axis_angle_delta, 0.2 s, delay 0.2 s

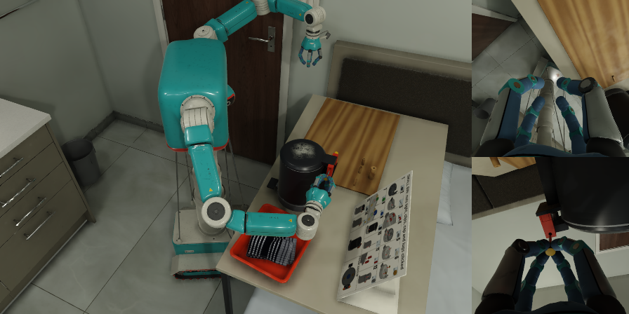R 464 -403 241, 46 89 4, -46 20 86, 8, tips 0 -11 123, 11 0 123, 0 11 123, -11 0 123. L 501 223 340, -1 0 -100, 96 -29 -1, 28, tips 0 21 123, 20 0 123, 0 -20 123, -20 0 123. Base. Camera 155 -1298 1239, 0 72 -70, 100 -3 -3

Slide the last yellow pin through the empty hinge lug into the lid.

right position: 0.5 1.1 0.0; rotation: -0.78 0.21 0.59 0.9; gripper: 0.0; thumb: 0.0 1.5 -0.9; index: -2.1 -0.3 -1.4; middle: 0.0 -2.2 -1.4; ring: 2.1 -0.3 -1.4
left gripper: 2.8; index: 0.0 0.0 0.0; middle: 0.0 0.0 0.0; ring: -0.1 0.0 0.0
base: 0.0 0.0 0.0
